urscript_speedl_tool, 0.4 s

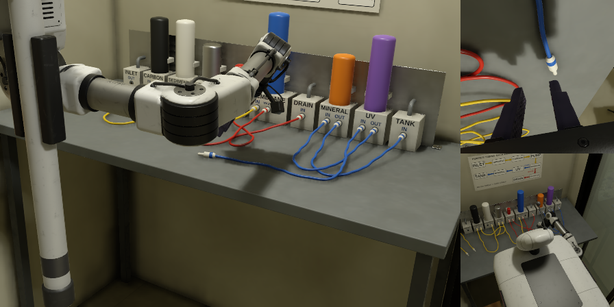R -4 409 1230, -47 87 17, -33 1 -94, 30. Base. Camera 479, 1 36 93, 100 -4 0

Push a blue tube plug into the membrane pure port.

speedl(in_tool([0.023, 0.038, 0.003, -0.12, 0.01, -0.19]), a=5)
rq_move(185)
set_base([0.000, 0.000, 0.000])
